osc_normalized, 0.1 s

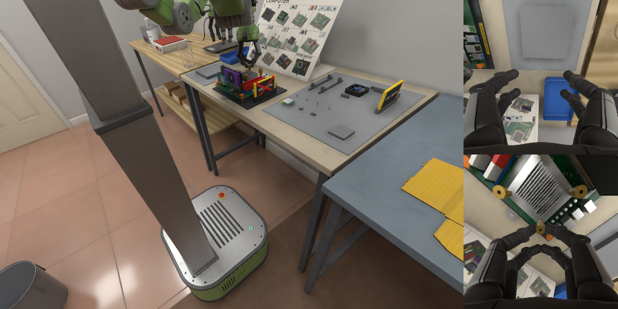R 457 188 872, 0 0 -100, -70 71 0, 10, tips 19 -13 146, 18 13 146, -18 6 143, -18 -6 143. L 456 392 943, 0 0 -100, 3 100 0, 72, tips 18 44 147, 18 -44 147, -18 -44 147, -18 44 147. Base. Camera -133 -555 1193, 37 65 -66, 80 -58 -13

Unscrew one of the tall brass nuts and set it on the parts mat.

[-0.021, 0.010, 0.000, -0.001, 0.000, 0.358, 1.00, 0.000, 0.000, 0.000, 0.000, 0.000, 0.000, 0.000, 0.000, 0.000, 0.000, 0.000, 0.000, 0.000, 0.000, 0.000, 0.000, 0.000, 0.000, -0.14, 0.000, 0.000, 0.000, 0.000, 0.000, 0.000, 0.000, 0.000, 0.000, 0.000, 0.000, 0.000, 0.000, 0.000, 0.000]
